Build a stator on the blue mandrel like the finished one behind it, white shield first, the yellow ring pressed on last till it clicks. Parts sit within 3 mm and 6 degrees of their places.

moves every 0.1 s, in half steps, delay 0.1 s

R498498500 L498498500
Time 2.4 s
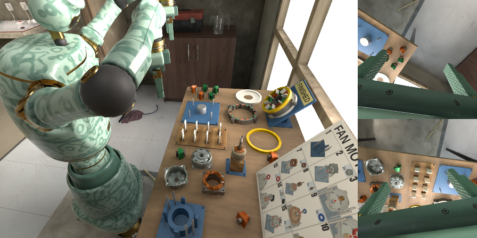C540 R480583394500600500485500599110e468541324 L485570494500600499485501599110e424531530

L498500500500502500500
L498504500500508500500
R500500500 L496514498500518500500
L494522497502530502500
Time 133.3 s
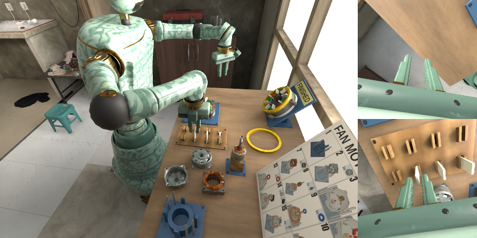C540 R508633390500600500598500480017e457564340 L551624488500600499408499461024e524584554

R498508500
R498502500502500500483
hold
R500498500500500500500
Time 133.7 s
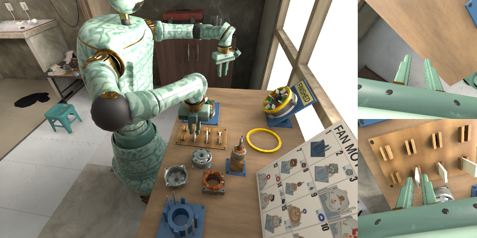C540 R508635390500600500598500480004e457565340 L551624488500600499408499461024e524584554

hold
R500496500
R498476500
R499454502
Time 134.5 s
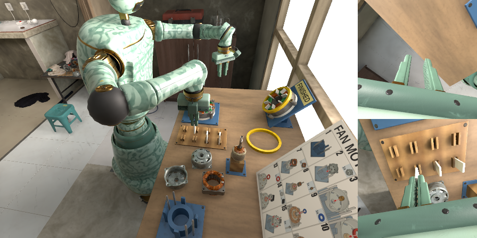C540 R508623392501600500599499486004e458559341 L551624488500600499408499461024e524584554

R505490618500426500500
R504498623500422500500
R502500623500422500500
R503500621502424500500
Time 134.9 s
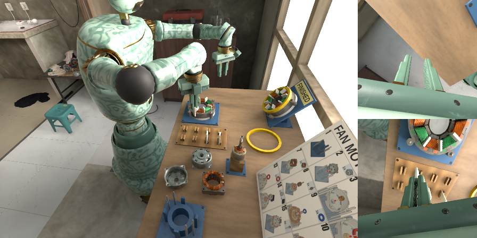C540 R509619415501600500594500535004e474553353 L551624488500600499408499461024e524584554

R503504611502430500500
R501508595502440500500
R501514564502460500500
R501518537502476500500
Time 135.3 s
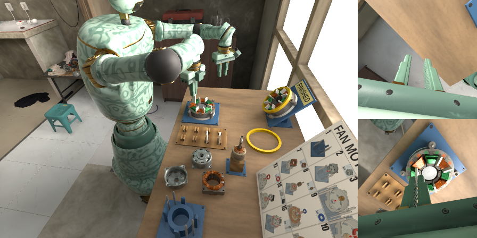C540 R510620438501600500565500576004e489551370 L551624488500600499408499461024e524584554

R500514516
hold
hold
hold
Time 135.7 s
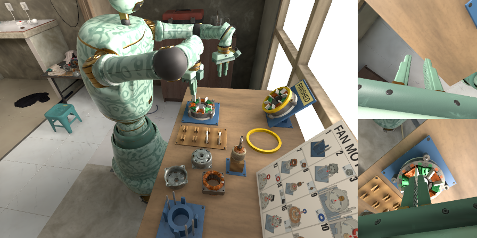C540 R510622443501600501556499583004e492553374 L551624488500600499408499461024e524584554

hold
hold
R500500498
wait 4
R498500500500498502500
hold
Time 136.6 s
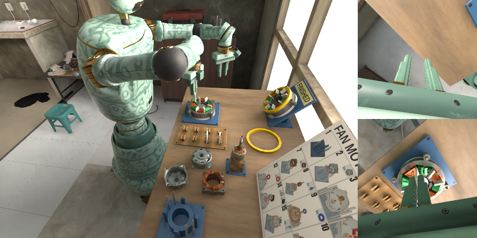C540 R510622443501600501556499583004e492553374 L551624488500600499408499461024e524584554

R498502500
R498504500
R498508500
R498510500
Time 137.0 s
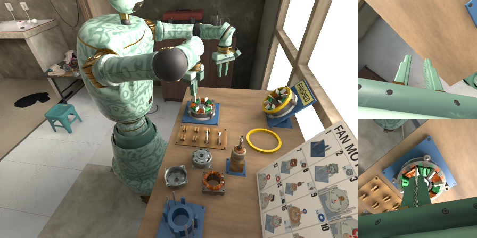C540 R510623443500600501556499583004e492553374 L551624488500600499408499461024e524584554

R500512500
R500510500
R500510500
R498510500
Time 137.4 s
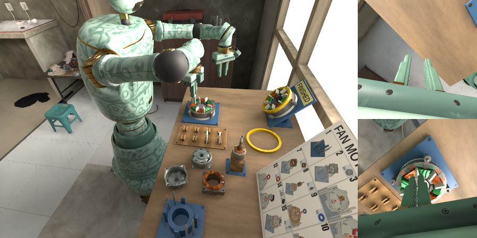C540 R510626443500600501556499583004e493555374 L551624488500600499408499461024e524584554

R498510500
R498510500
R498512500
R500512500
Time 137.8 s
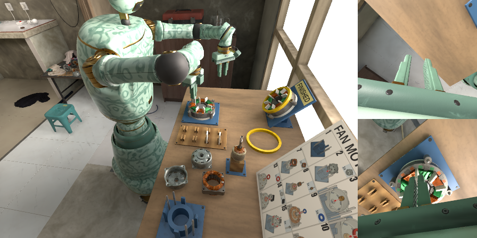C540 R510628443500600501556499583004e493556375 L551624488500600499408499461024e524584554

R500510500
R500510500
R498510500
R498510500
